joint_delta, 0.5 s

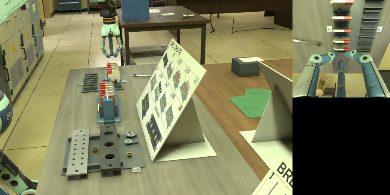R joints -37 45 69 -6 60 -111, 490 371 124, 0 -1 -100, -86 50 -1, 20, tips 0 -17 147, 16 9 147, -16 9 146. Torso joints 283. Base. Camera 448 -1238 530, 12 92 -37, 99 -14 -3

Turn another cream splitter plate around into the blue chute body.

R505502514501482496499t500501499i499499500m501500500 B500500500
